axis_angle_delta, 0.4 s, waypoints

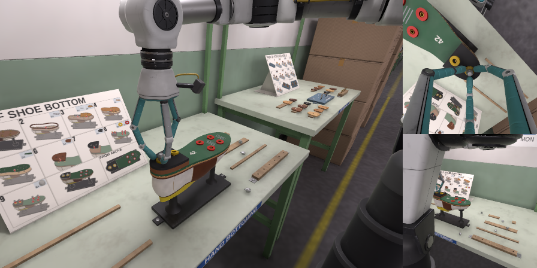R 508 163 209, 0 0 -100, 7 100 0, 20, tips 0 -16 199, 14 8 200, -15 8 200. Base. Camera 242 495 482, 39 -80 -45, -89 -46 5

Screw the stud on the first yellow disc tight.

position: 0.0 0.0 0.0; rotation: 0.00 0.00 1.00 45.5; thumb: 0.0 0.0 0.0; index: 0.0 0.0 0.0; middle: 0.1 0.0 0.0
base: 0.0 0.0 0.0
